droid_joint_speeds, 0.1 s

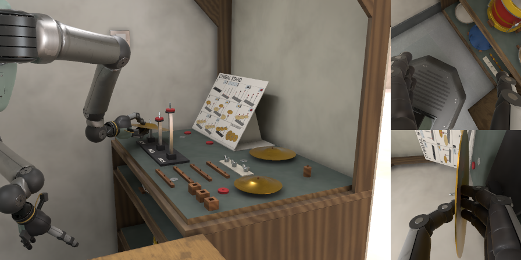R joints 86 -7 -139 78 -36 -82 -6, 708 14 914, 100 -1 -5, -5 -2 -100, 0, tips 0 -1 140, 23 15 146, 0 14 146, -23 14 146. L joints 16 -4 -96 82 -68 -106 -85, 208 -80 650, 53 15 -83, 37 -93 6, 126, tips 0 76 145, 23 -74 147, 0 -74 147, -23 -74 147. Torso joints 742. Base. Camera -355 -1064 1254, 77 59 -24, 60 -80 -1

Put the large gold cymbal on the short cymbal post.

[0.00, 0.00, 0.00, 0.00, 0.00, 0.00, 0.00, 1.00, 0.000, -0.070, 0.050, 0.000, 0.050, 0.020, 0.000, 0.050, 0.020, 0.000, 0.050, 0.030, 0.00, 0.00, 0.00, 0.00, 0.00, 0.00, 0.00, 0.00, 0.000, 0.000, 0.000, 0.000, 0.000, 0.000, 0.000, 0.000, 0.000, 0.000, 0.000, 0.000, 0.000, 0.000, 0.000, 0.00]
